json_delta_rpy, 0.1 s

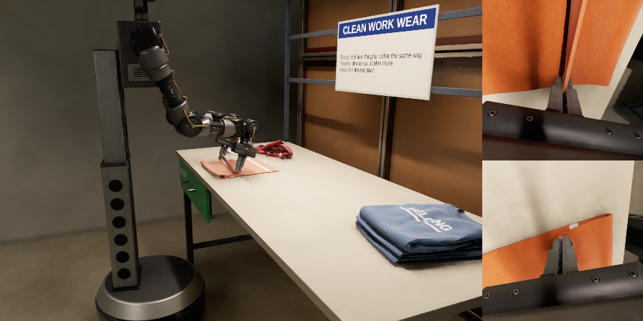R 452 -156 853, -33 -7 -94, -92 -18 33, 3. L 408 102 851, -34 -1 -94, -94 -5 34, 3. Base. Camera 129 -1889 1340, 19 95 -24, 98 -19 -1

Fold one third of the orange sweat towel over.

{"right": {"grip": 0.00}, "left": {"grip": 0.00}}
